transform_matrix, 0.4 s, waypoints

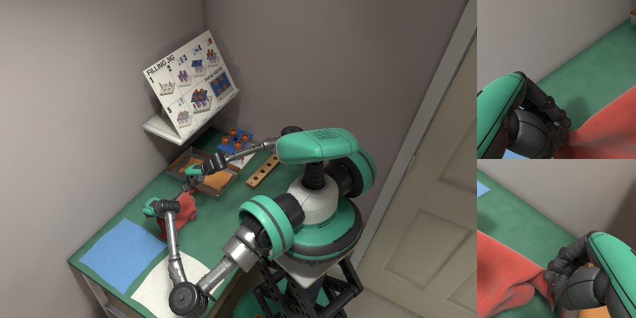R 515 197 116, 4 14 -99, 91 41 9, 0, tips 16 49 120, 24 53 124, 5 53 124, -10 43 56, -22 42 51. L 474 376 109, 13 -10 -99, -96 -28 -9, 0, tips 14 -33 123, 23 -44 124, 4 -43 120, -10 -43 56, -22 -42 51. Base. Camera -395 659 1273, 56 -44 -70, -61 -79 1
right matrix: -0.418 0.908 0.039 0.515 0.901 0.409 0.143 0.197 0.114 0.095 -0.989 0.116; gripper: 0.000; thumb: 0.016 0.049 0.120; index: 0.024 0.053 0.124; middle: 0.005 0.053 0.124; ring: -0.010 0.043 0.056; little: -0.022 0.042 0.051
left matrix: 0.263 -0.957 0.125 0.474 -0.957 -0.275 -0.096 0.376 0.126 -0.095 -0.987 0.109; gripper: 0.000; thumb: 0.014 -0.033 0.123; index: 0.023 -0.044 0.124; middle: 0.004 -0.043 0.120; ring: -0.010 -0.043 0.056; little: -0.022 -0.042 0.051
base: 0.000 0.000 0.000

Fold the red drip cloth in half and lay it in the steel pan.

right matrix: -0.418 0.907 0.039 0.510 0.901 0.409 0.144 0.196 0.115 0.095 -0.989 0.157; thumb: 0.018 0.065 0.111; index: 0.021 0.042 0.119; middle: 0.005 0.043 0.118; ring: -0.010 0.043 0.055; little: -0.021 0.041 0.051
left matrix: 0.262 -0.957 0.125 0.463 -0.957 -0.275 -0.096 0.373 0.126 -0.094 -0.987 0.151; thumb: 0.018 -0.057 0.113; index: 0.018 -0.033 0.118; middle: 0.005 -0.040 0.118; ring: -0.011 -0.043 0.056; little: -0.021 -0.041 0.051
